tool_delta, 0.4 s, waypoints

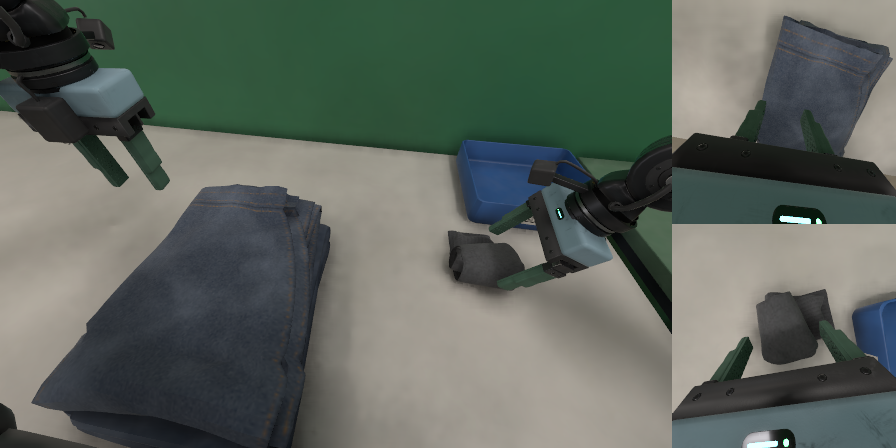R 269 346 277, -38 90 21, 21 -14 97, 94. L -253 204 288, 3 100 8, 99 -2 -15, 50. Base. Head 10 45. Camera 1223, 0 71 71, 100 0 0

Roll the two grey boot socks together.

R494494537500500500500 L500500500 B500500500 E500500
